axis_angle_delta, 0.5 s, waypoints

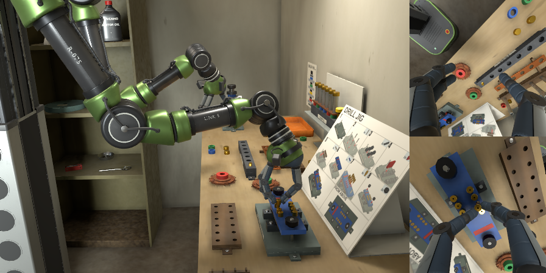R 615 -159 94, -11 -11 -99, -91 40 6, 16, tips 0 -8 145, 12 13 147, -12 36 147. L 482 297 201, 0 0 -100, 77 64 0, 78, tips 0 48 146, 12 -47 147, -12 -47 147. Base. Camera 410 -1038 531, 2 96 -29, 100 -3 -4

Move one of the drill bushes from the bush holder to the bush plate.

right position: -0.1 0.0 -1.0; rotation: -0.27 -0.96 -0.02 4.7; gripper: 0.1; thumb: 0.0 0.4 -0.2; index: 0.0 -0.9 -0.3; middle: 0.0 0.0 0.0
left position: 0.0 0.0 0.0; rotation: 0.35 0.94 -0.01 0.1; gripper: 7.9; thumb: 0.0 0.0 0.0; middle: 0.0 0.0 0.0
base: 0.0 0.0 0.0
